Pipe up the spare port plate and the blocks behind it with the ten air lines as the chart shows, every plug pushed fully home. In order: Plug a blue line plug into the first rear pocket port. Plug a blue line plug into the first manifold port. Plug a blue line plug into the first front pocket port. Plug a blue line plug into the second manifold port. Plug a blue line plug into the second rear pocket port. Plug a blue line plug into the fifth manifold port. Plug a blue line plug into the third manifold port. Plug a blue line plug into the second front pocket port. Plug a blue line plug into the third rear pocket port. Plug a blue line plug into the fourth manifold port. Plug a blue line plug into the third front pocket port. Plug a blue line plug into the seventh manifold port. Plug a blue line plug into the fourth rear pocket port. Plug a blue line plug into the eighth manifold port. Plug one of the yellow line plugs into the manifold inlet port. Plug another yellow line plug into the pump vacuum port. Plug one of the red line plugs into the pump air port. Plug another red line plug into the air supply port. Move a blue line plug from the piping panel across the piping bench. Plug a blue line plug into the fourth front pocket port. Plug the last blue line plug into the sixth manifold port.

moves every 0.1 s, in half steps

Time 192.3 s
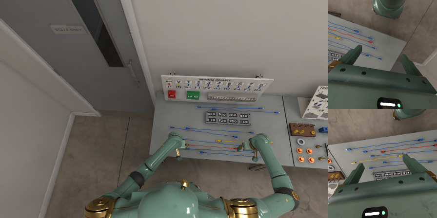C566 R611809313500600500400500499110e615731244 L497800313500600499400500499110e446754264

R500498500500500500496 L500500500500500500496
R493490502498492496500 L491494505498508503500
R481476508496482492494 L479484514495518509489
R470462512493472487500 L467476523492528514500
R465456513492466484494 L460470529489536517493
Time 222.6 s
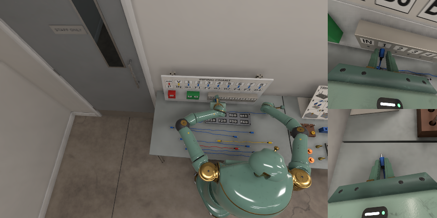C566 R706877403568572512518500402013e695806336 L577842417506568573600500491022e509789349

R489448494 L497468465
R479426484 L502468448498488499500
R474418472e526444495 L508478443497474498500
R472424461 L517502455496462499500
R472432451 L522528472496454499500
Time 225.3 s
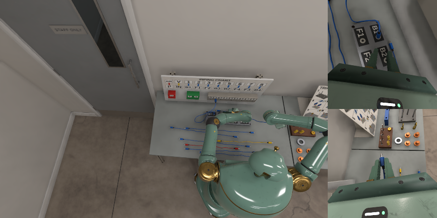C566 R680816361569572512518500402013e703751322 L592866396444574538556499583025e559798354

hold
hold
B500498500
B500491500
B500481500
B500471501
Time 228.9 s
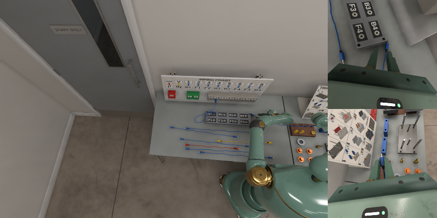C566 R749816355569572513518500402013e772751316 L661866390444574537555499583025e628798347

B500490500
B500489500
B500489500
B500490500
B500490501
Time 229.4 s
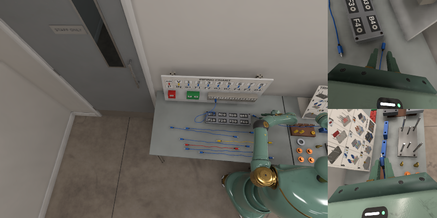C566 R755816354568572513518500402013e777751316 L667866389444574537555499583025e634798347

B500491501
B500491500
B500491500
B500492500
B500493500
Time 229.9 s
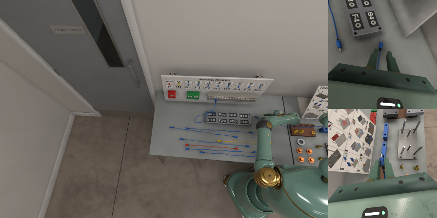C566 R760816354568572513519500402013e782751316 L671866389444574537555499583025e639798346

B500494500
B500495500
B500495500
B500496500
B500497500
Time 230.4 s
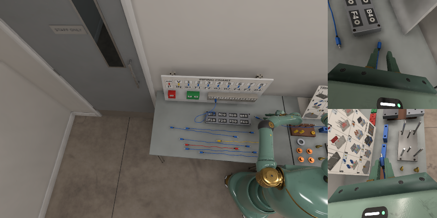C566 R762816354568572513519500402013e785751315 L674866389444574537555499583025e641798346

hold
hold
hold
hold
hold
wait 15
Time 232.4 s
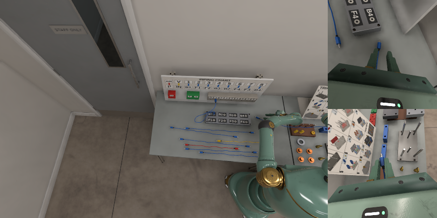C566 R763816353568572513519500402013e785751315 L674866389444574537555499583025e642798346

L486510502
L472522506500502500500
L461536511
L459544511498502499500
L471540508
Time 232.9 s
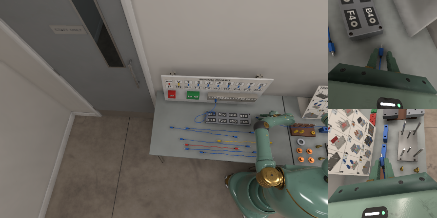C566 R763816354568572513519500402013e785751315 L666874391445574537556500583025e636802346

L486532505
L496522502
L498512499500500500475
L500504500
hold
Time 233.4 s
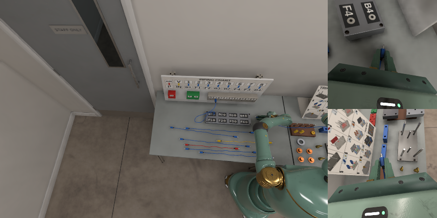C566 R763816353568572513518500402013e785751315 L665878392445574537556500583013e635806346

hold
R497500500 L500498497
R484498501501504508500 L504478495
R467500497504508518500 L506452492500502500500
R445518496508512532500 L507428485500512500500
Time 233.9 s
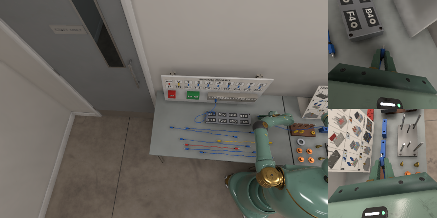C566 R758817353562578512514504401013e785751316 L666872390446575539558500582013e634802346

R427538497511516541500 L502418478500524500500
R417544499510518546500 L495424474502536501500
R414544500510518549500 L488438473500544503500
R414544500510518549500 L485446471499546502500
R416544498510518549500e520558513 L486446469500548500500
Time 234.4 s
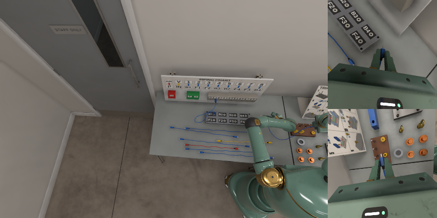C566 R735829353527596512493515401013e786761320 L664853383464574556584499554013e618789348

R414544500510520549500e519566515 L486448469500548500500
R414542500512520550500e515562509 L488448470500548503500
R416542501512518550500e515562507 L488450470500548503500
R416540501510518549500e512568507 L488452470500544500500
R415540502510518549500 L490462474500536500500
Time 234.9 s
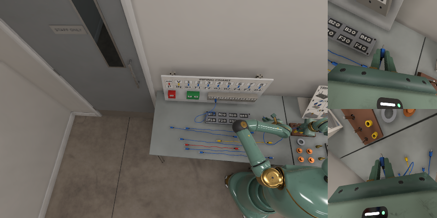C566 R712841354486597521469515406013e789778323 L661840375491574566599500513013e597784343

R415538502513518548500 L493474482500526500500
R416538501513518548500 L496486492500514500500
R419536500510518549500 L500494497
R420534502510518549500
R426530501511516544500
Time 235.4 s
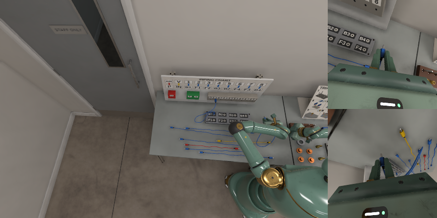C566 R690851354452580535448506415013e788799324 L660838374497574567600500504013e591783340

R437524499509514537500
R453518499508512529500
R476510499505506516500
hold
hold
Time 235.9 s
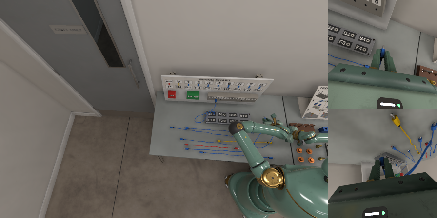C566 R682854355441570541442500418013e786813322 L660838374497574567600500504013e591783340

hold
R498498499
B500502500
B500507500
B500513500
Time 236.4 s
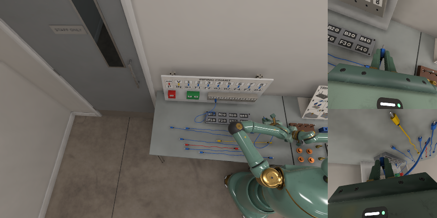C566 R680854355441569541442500418013e784813322 L659838374497574567600500504013e590783340

B500521500
B500528500
B501534500
R498500499 B501540500
B500545500
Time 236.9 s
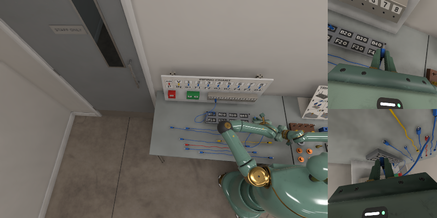C566 R662854357441570541442500418013e768813324 L641838376497574567600500504013e573783342

B500550500
B500554500
B501557500
B501559500
B500560500
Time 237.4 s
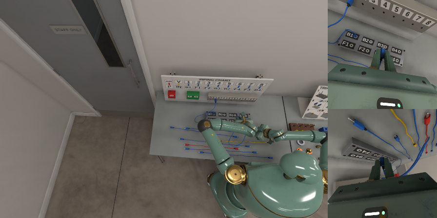C566 R631854359441570541442500418013e739813327 L610838379497574567600500504013e544783344

B500560500
B501560500
B501558500
B500555500
B500552500
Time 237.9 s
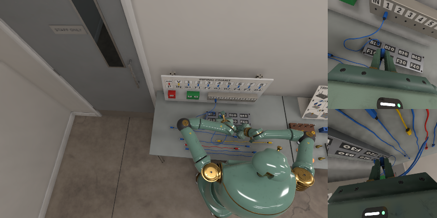C566 R600854362441570541442500418013e707813330 L578838381497574567600500504013e512784347

B501548500
B501543500
L502500501 B500537500
B500531500
B500524500
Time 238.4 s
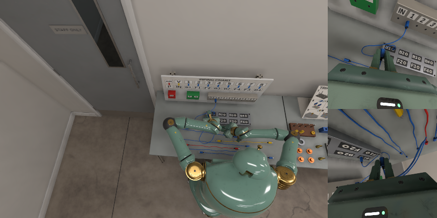C566 R579854364441570541442500418013e685813332 L558838383497574567600500504013e490784349

B500517500
B500510500
hold
hold
hold
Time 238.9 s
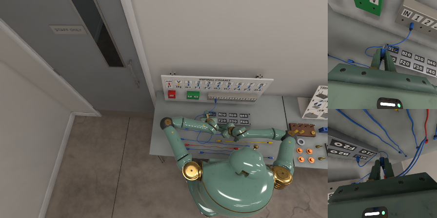C566 R576854364441570541442500418013e680813332 L554838384497574567600500504013e485784350

hold
hold
hold
hold
R502474507
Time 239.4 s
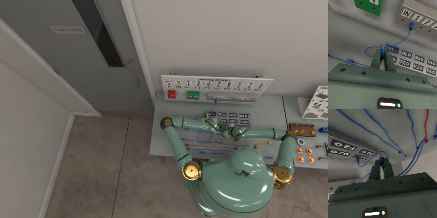C566 R576853365441570541442500418013e680813332 L554838384497574567600500504013e485784350

R507452521
R515456552
R522476580
R519510580
R508540565
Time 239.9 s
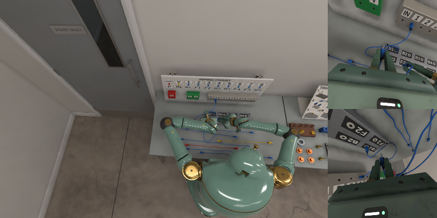C566 R580849381441570541443500418013e681805334 L554838384497574567600500504013e485784350

R494558541502502501500
R486564522
R484556511
R488544506
R490528503
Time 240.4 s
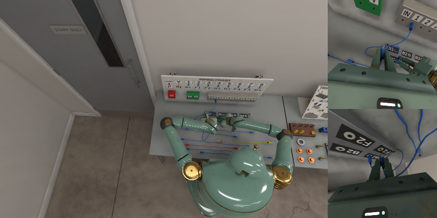C566 R577863387441569541442500419013e675814335 L554838384497574567600500504013e485784350

R496514499
hold
hold
hold
hold
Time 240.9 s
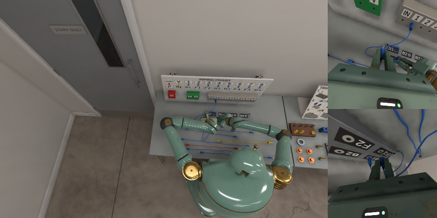C566 R576864387441569542442500419013e674816334 L554838384497574567600500504013e485784350

hold
hold
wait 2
R497500500
R496502502
R497506500
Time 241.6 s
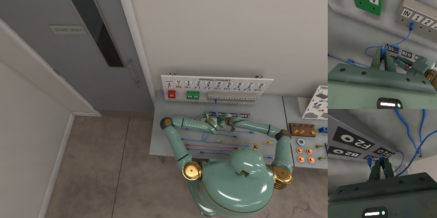C566 R576865387441569542442500419013e674816335 L554838384497574567600500504013e485784350

R498508499
R501510498
R501510498
R500510500
R498508499
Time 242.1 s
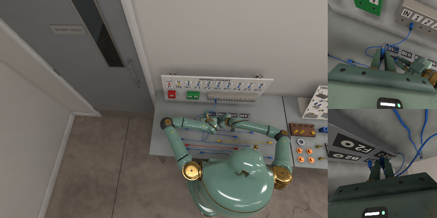C566 R576867387441569542442500419013e673817334 L554838384497574567600500504013e485784350

R498510499
R498512499
R498512499
R498516499
R498518499
